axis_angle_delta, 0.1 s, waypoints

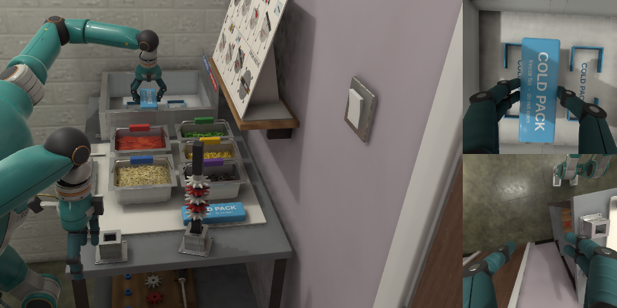R 364 -328 990, 0 0 -100, 0 100 0, 77, tips 0 -47 146, 12 46 147, -12 46 147. L 401 561 915, -4 26 -97, 99 13 -1, 52, tips 0 33 148, 12 -36 148, -12 -36 148. Base. Camera 571 -1018 1631, 7 86 -51, 100 -5 5

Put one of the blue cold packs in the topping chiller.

right position: 0.0 0.0 0.0; rotation: -0.08 0.51 0.86 0.6; gripper: 7.7; thumb: 0.0 -0.2 0.0; middle: 0.0 0.0 0.0
left position: 0.1 0.6 -0.7; rotation: -0.19 -0.43 -0.88 0.6; gripper: 3.7; thumb: 0.0 -2.8 -0.8; index: 0.0 2.2 -0.5; middle: 0.0 2.1 -0.4
base: 0.0 0.0 0.0
